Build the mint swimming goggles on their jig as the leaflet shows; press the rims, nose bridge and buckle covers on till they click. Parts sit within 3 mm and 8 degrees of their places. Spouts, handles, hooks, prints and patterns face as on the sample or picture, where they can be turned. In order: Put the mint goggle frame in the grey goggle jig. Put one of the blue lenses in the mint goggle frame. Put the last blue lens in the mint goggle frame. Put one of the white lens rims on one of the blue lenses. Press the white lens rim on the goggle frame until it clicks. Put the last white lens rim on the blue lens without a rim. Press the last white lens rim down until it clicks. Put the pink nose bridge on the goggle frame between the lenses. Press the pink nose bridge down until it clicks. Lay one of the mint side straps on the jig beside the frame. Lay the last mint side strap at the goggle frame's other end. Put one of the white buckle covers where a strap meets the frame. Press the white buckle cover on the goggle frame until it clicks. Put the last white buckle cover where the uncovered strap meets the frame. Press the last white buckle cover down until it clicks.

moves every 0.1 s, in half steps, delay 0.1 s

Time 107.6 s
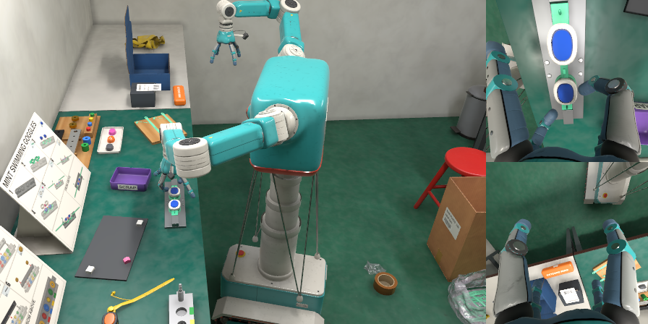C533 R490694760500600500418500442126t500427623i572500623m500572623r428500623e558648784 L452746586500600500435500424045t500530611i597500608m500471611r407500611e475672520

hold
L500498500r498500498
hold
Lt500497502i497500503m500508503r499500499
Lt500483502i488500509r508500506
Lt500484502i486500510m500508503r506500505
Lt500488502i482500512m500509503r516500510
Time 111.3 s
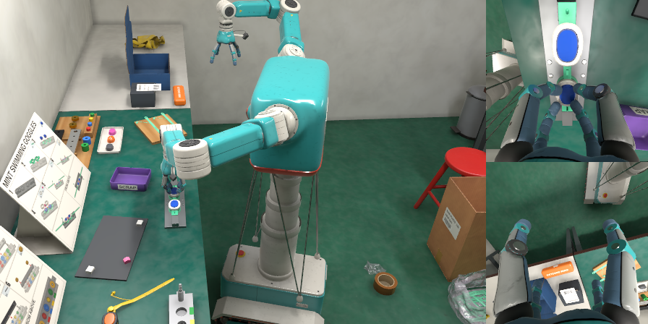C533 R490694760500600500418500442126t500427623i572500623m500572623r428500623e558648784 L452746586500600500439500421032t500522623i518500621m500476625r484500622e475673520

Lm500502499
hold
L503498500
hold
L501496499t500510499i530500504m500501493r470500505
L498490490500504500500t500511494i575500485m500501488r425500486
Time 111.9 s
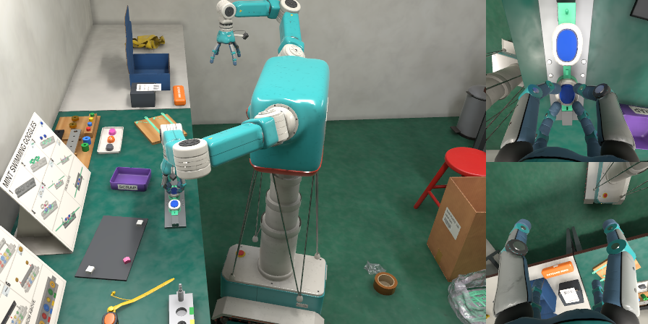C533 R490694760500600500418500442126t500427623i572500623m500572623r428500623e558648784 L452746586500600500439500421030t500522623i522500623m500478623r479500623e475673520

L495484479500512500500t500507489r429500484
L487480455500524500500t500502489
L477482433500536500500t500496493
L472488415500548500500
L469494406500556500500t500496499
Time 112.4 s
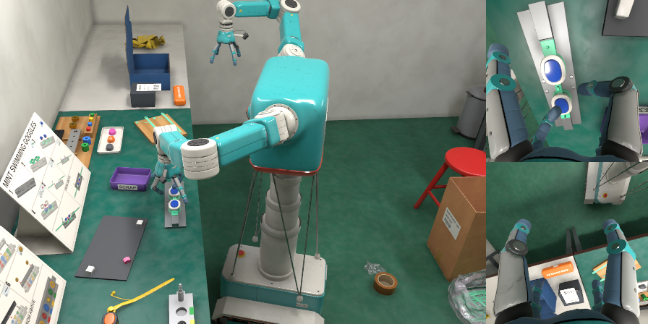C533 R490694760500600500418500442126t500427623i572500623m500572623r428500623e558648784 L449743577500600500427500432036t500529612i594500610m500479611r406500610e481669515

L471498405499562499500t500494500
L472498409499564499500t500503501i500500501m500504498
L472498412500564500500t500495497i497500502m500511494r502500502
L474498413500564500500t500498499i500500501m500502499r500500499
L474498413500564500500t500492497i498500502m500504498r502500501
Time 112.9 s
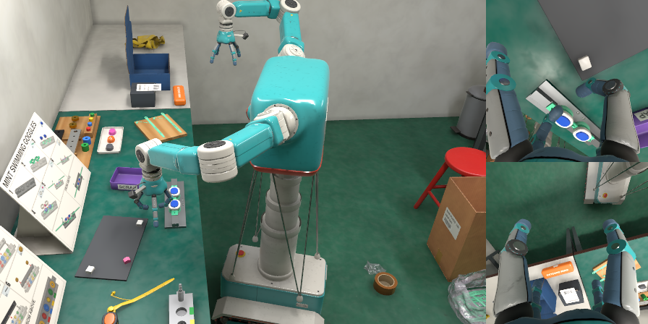C533 R490694760500600500418500442126t500427623i572500623m500572623r428500623e558648784 L441742553500600500402500480029t500526611i595500609m500483609r404500609e493666508

L472498415500564500500t500498501i502500498m500493503r499500499
L472498412500564500500i501500499r497500497e511490497
L471498411499564499500r497500497e503494500
L469496406500562500500t500501501r497500497e501504499
L471502405500558500500r498500498
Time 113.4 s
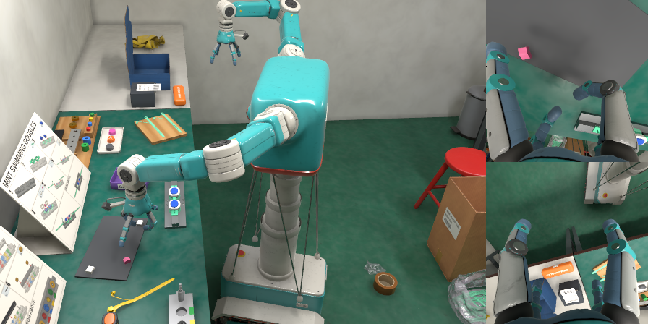C533 R490694760500600500418500442126t500427623i572500623m500572623r428500623e558648784 L432743527500600500410500543028t500521611i596500609m500479611r407500611e497664506

L472512409500550500500r498500498
L476524423500540500500
L484528450499522501500r496500496
L493526475499508501500
L498514490
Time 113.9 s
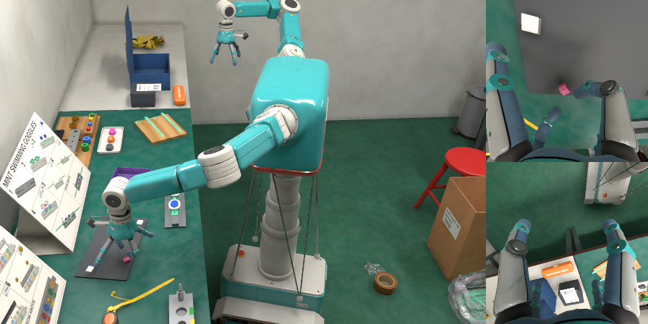C533 R489694760500600500418500442126t500427623i572500623m500572623r428500623e558648784 L425748508500600500429499570029t500521611i596500609m500479611r408500612e494669506

hold
hold
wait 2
L501506501
L501514501
L501524501
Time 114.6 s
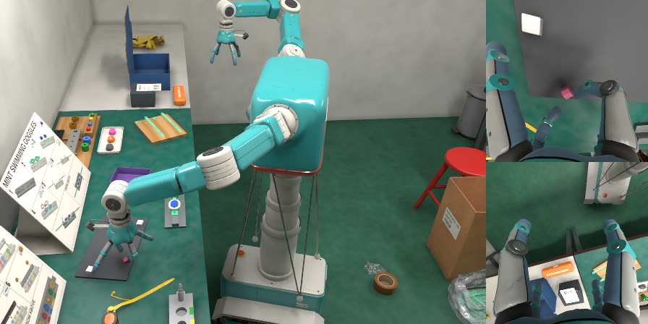C533 R490694760500600500418500442126t500427623i572500623m500572623r428500623e558648784 L425750507499600500429500571029t500521611i596500609m500479611r408500612e493670507

L501524501
L503518500
L501508499
hold
hold
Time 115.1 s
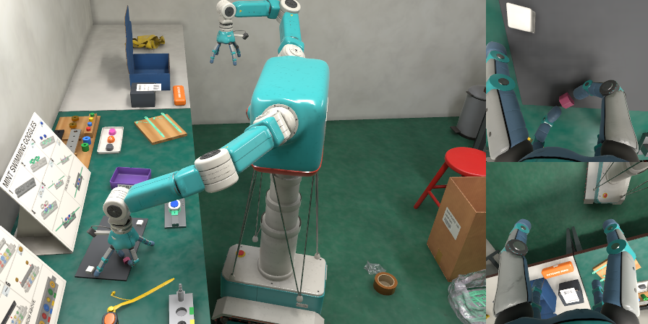C533 R490694760500600500418500442126t500427623i572500623m500572623r428500623e558648784 L425755507500600500429500571029t500521611i596500609m500479611r408500612e492673507

hold
Lt500495500m500504501
hold
Lt500495500m500505500
Lt500496500m500506500
Lt500496500m500506500
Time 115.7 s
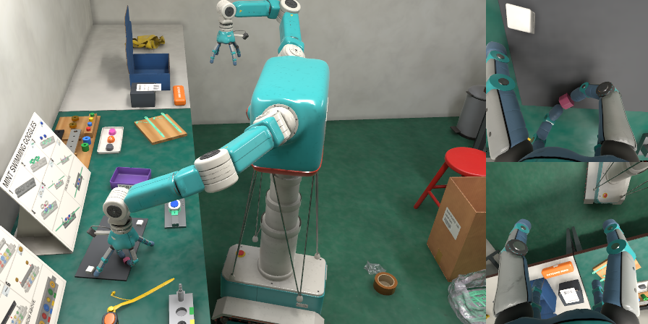C533 R490694760500600500418500442126t500427623i572500623m500572623r428500623e558648784 L425755507500600500429500571020t500516611i596500609m500483611r408500612e492673507

Lt500496500m500505500
Lt500496500m500506500
Lm500504500
Lt500498498i499500501m500505496r497500497
Lt500495495i496500503m500510492r499500499
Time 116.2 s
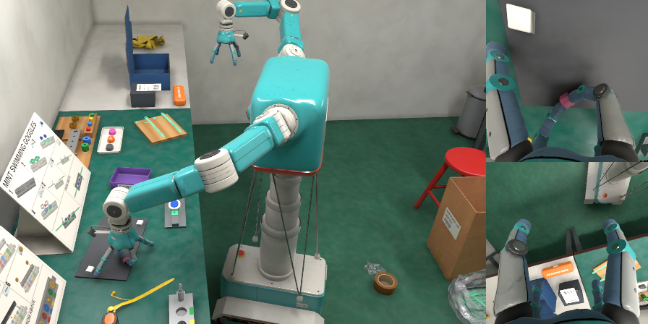C533 R490694760500600500418500442126t500427623i572500623m500572623r428500623e558648784 L425755507500600500429500571011t500512612i596500609m500488613r408500612e492673507

Lt500492493i495500504m500513489r502500502
Li495500504m500512491r504500503
Li495500504m500513491r504500503
Lt500492495i495500504r504500503
Li494500504r504500503
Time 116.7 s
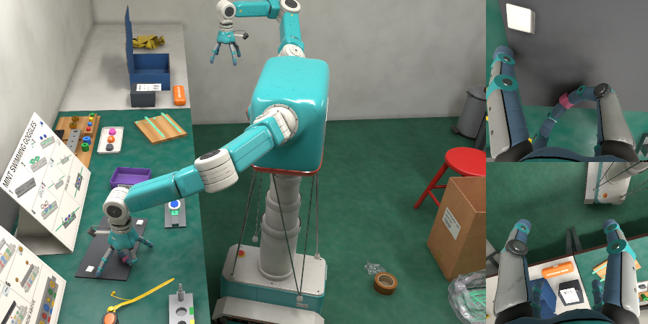C533 R490694760500600500418500442126t500427623i572500623m500572623r428500623e558648784 L425755507500600500429500571009t500512610i590500614m500489611r412500615e492673507

Li494500504
Li494500504r502500501
Li507500495r497500498
Li508500495r497500498
Lr497500498
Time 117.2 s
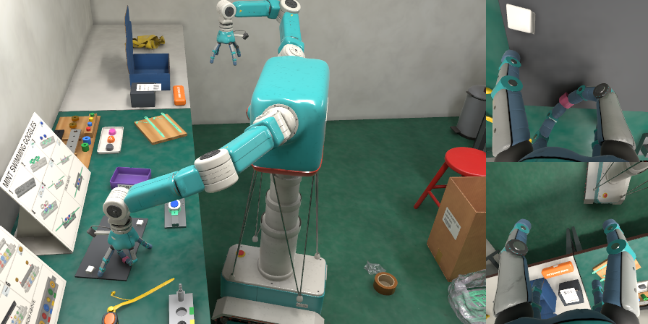C533 R490694760500600500418500442126t500427623i572500623m500572623r428500623e558648784 L425755507500600500429500571009t500511611i587500616m500489611r416500618e492673507

Li505500496r497500498
Lr497500498
Li503500498
Lr497500498
hold
hold
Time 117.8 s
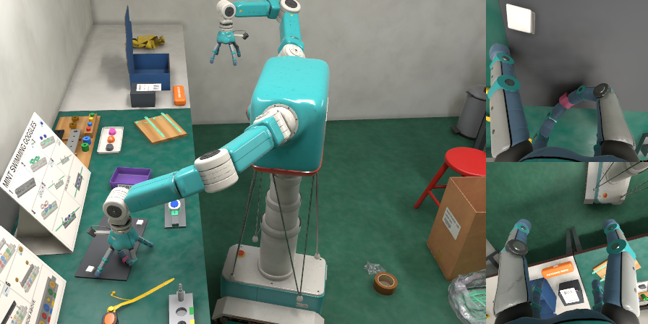C533 R490694760500600500418500442126t500427623i572500623m500572623r428500623e558648784 L425755507500600500429500571009t500511611i594500610m500489611r411500614e492673507

hold
L503484500
L503468503
L505446513500496500500
L511434526500488500500
L524448557500478500500
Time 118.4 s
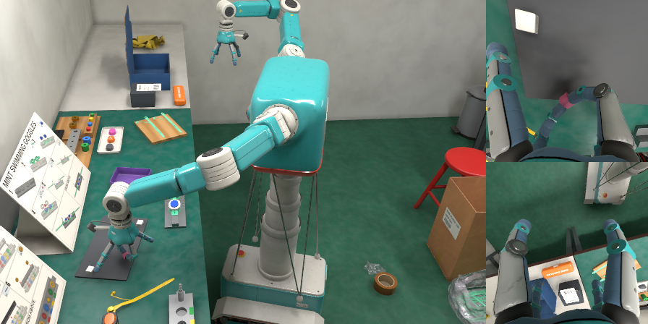C533 R490694760500600500418500442126t500427623i572500623m500572623r428500623e558648784 L426749508500600500428500570009t500511611i595500609m500489611r410500614e494670506

L535474586500468500500
L538490600500462500500
L538496600500458500500
L541498600500454500500
L541498600501454501500
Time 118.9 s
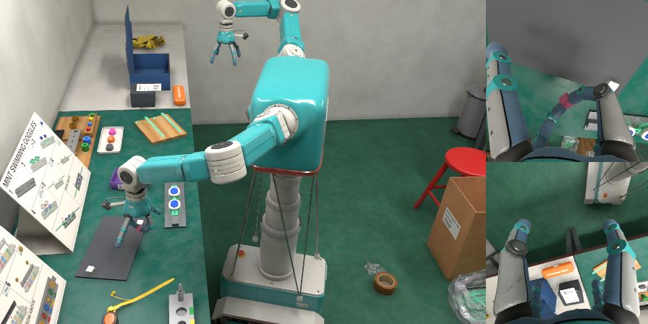C533 R490694760500600500418500442126t500427623i572500623m500572623r428500623e558648784 L434742530500600500411500546009t500511611i595500609m500489611r410500614e498664505

L540498602501454501500e483494509
L540498602500452500500e475498512
L538498600500454500500
L541500600501458499500
L538502597503464500500
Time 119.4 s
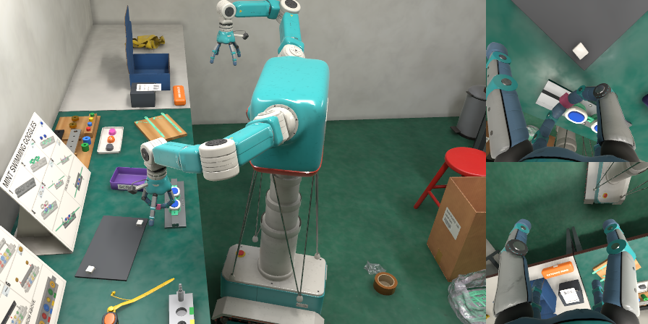C533 R490694760500600500418500442126t500427623i572500623m500572623r428500623e558648784 L445743557500600499400500506009t500512611i595500609m500489611r410500614e493665508

L533506588501470501500
L527514565500482500500
L517518540
L509512517
L504504504
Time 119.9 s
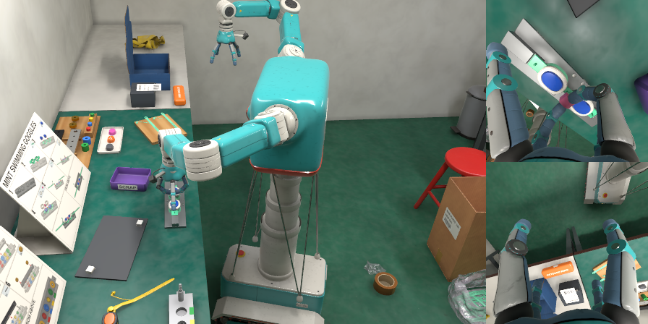C533 R489694760500600500418500442126t500427623i572500623m500572623r428500623e558648784 L453746577500600500401500485009t500512611i595500609m500489611r410500614e482670514

hold
hold
hold
L500504500501500499500
L501512501
L501516501500502497500
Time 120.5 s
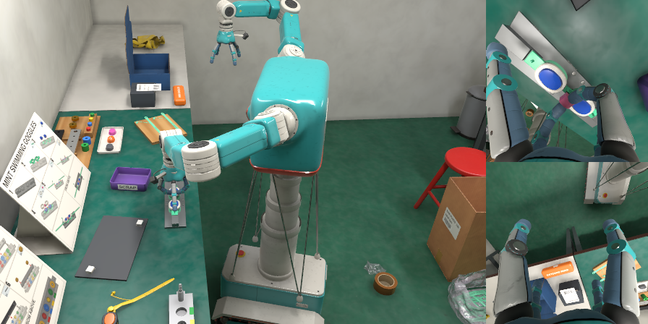C533 R490694760500600500418500442126t500427623i572500623m500572623r428500623e558648784 L453747577500600500401500485009t500512611i595500609m500489611r410500614e482671514

L500516500
L501514499
L503512500
L501506501
hold
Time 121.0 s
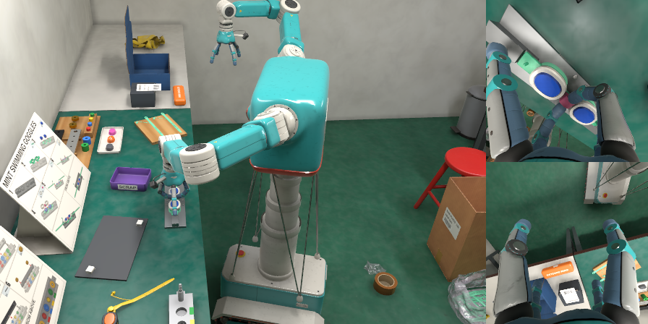C533 R490694760500600500418500442126t500427623i572500623m500572623r428500623e558648784 L453752577502600500401502486009t500512611i595500609m500489611r410500614e480673515

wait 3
Lt500496498i501500499m500507496r499500499
Lt500499500i501500500m500501500r499500500
Lt500502500m500499500
Lt500503500i499500501m500497500
Lt500504500i499500501m500496500
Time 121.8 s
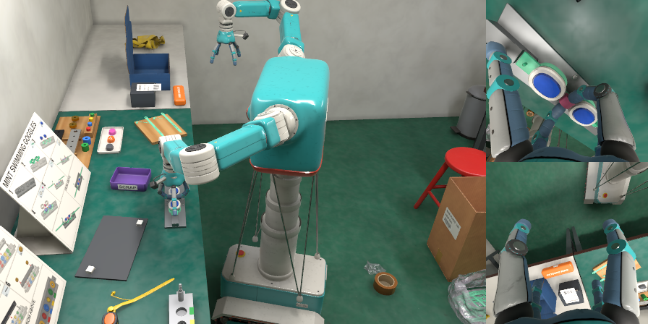C533 R490694760500600500418500442126t500427623i572500623m500572623r428500623e558648784 L453752577502600500401502486012t500513611i596500609m500488611r410500614e480673515

Lt500506500i501500499m500493500r498500499
Lt500504500i501500499m500495500r496500497
L501498499r496500496
Li502500498r496500497
hold
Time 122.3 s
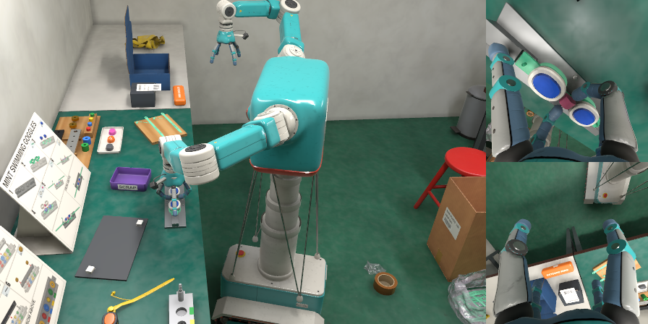C533 R490694760500600500418500442126t500427623i572500623m500572623r428500623e558648784 L453752577502600500401502486023t500518611i594500610m500482611r407500611e480674515

L500490500
L500478500r499500499
L499470501500500503500
L499468501
L500476500500498503500
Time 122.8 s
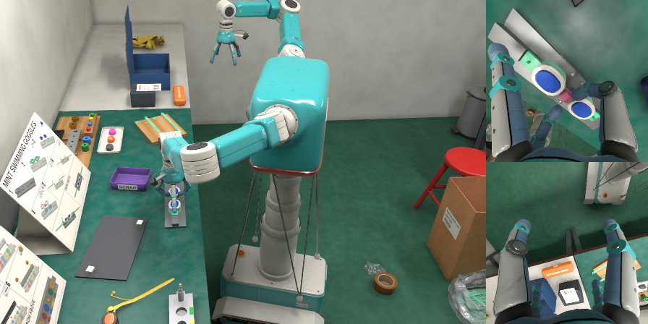C533 R490694760500600500418500442126t500427623i572500623m500572623r428500623e558648784 L453748578501600500401501486024t500519611i595500610m500481611r404500609e481672515

L501488499
hold
L500496500
hold
Lt500490506m500509502
Lt500489508
Lt500487505m500509501
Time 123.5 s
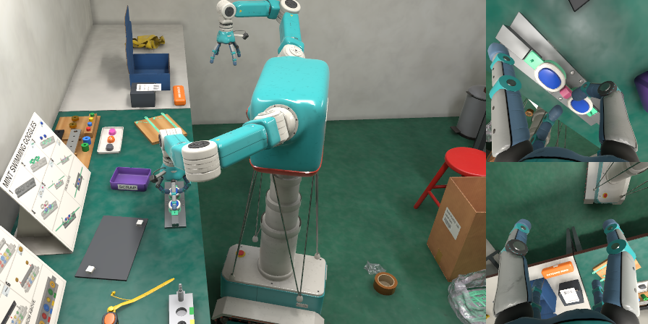C533 R490694760500600500418500442126t500427623i572500623m500572623r428500623e558648784 L453746577500600500401500485023t500518611i595500610m500482611r404500608e482670514

Lt500488501m500509501
Lt500492500m500509500
Lm500509500
Lt500498501m500509500
Lt500498500m500508500
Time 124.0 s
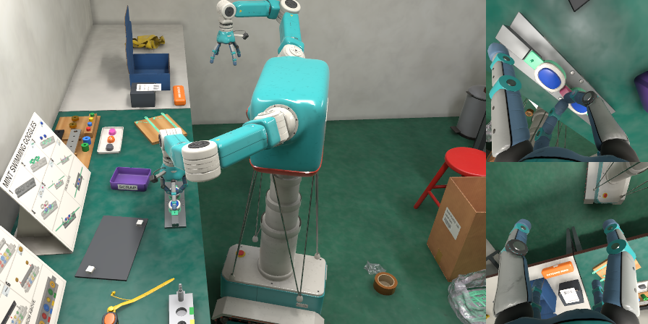C533 R490694760500600500418500442126t500427623i572500623m500572623r428500623e558648784 L453746577500600500401500485000t500503619i595500610m500493615r404500608e482670514

Lt500498499m500505501
Lt500499500m500502502
Lm500501503
hold
Lm500501500
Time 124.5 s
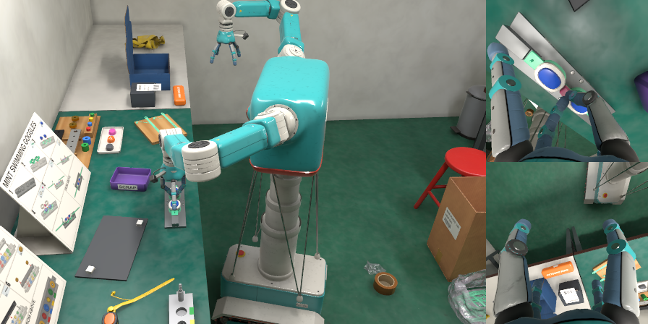C533 R490694760500600500418500442126t500427623i572500623m500572623r428500623e558648784 L453746577500600500401500485000t500506623i595500610m500495621r404500608e482670514

L501502499
L501512499
L503516500
L503514500
L503518500t500496498m500502500e494502503
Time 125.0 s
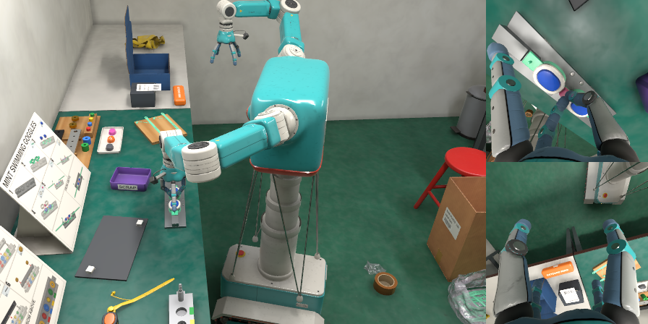C533 R490694760500600500418500442126t500427623i572500623m500572623r428500623e558648784 L453747577499600500401499485000t500505622i595500610m500495621r404500608e482671514

L503522500t500495497m500503501
L503524500t500493497m500504501
Lt500492496m500506500
L503518500t500490495
L503510500t500488494m500505501
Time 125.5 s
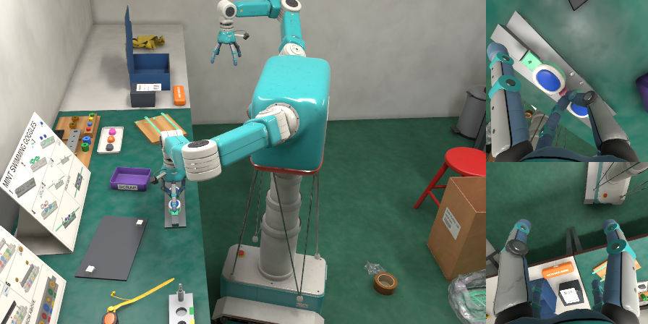C533 R490694760500600500418500442126t500427623i572500623m500572623r428500623e558647784 L453747577499600500401499485000t500506622i595500610m500497621r404500608e481670515

L501502499
L501492499t500498499m500498500
L501490499t500498498m500495499
L503492500m500499498
Lm500501498
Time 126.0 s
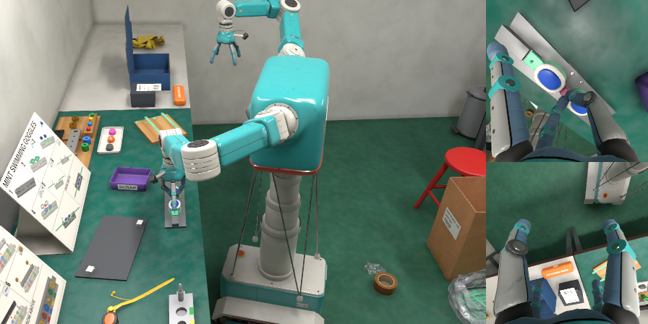C533 R489694760500600500418500442126t500427623i572500623m500572623r428500623e558647784 L453746577500600500401500485000t500506623i595500609m500494622r404500608e482670514

Lm500502499
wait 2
L497492506500508500500t500499492m500498491
L494486516500518500500t500510489m500490490
L489484530500532500500t500513491m500486493
L483484542500544500500m500489497
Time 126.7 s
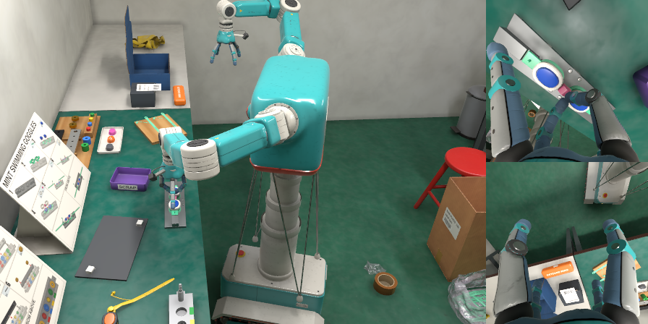C533 R490694760500600500418500442126t500427623i572500623m500572623r428500623e558647784 L452745579500600500400500491000t500506616i595500609m500493615r404500608e480670515

L481488548500554500500m500494499
L481492550500560500500
L482496549500562500500
L481498548500562500500t500500499
L481498545500562500500e466502542
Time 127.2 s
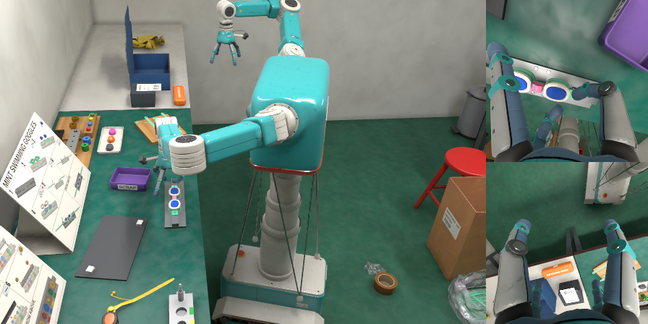C533 R489694760500600500418500442126t500427623i572500623m500572623r428500623e558647784 L447742591500600500408500540022t500518612i595500609m500482611r404500608e471672525

L483498545500564500500
L483498545499564501500
L483498542500562500500
L483498542500562500500
L483496545500562500500
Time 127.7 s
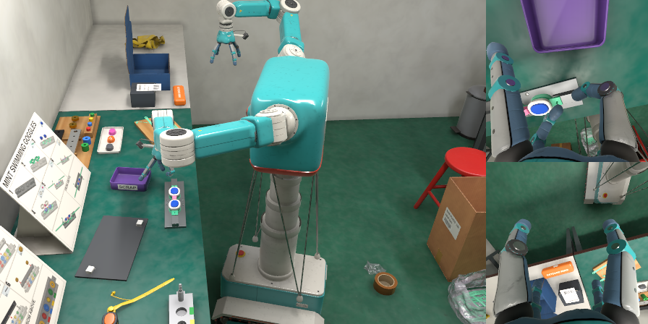C533 R490694760500600500418500442126t500427623i572500623m500572623r428500623e558648784 L442743603500600500446500584022t500518611i595500609m500482611r404500608e463674536

L482496546500564500500
L481498548500564500500
L481498550500564500500
L480498555500560500500
L477498558500554500500
